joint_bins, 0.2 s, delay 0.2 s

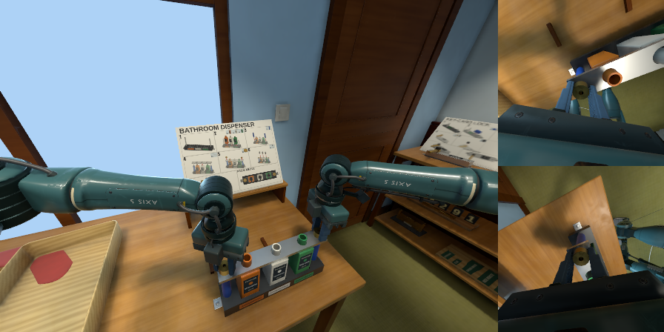R joints 100 55 -104 107 -87 83 137, 444 -253 150, 0 -1 -100, -100 -7 0, 28. L joints 99 21 -101 111 -85 80 -113, 369 22 150, 0 -1 -100, -37 -93 1, 28. Torso joints 389. Base. Camera 121 -10 546, 88 -9 -46, -11 -99 0

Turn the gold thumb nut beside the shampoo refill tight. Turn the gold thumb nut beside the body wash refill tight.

128 128 128 127 128 128 133 99 125 128 130 128 126 130 72 88 128 128 128 128
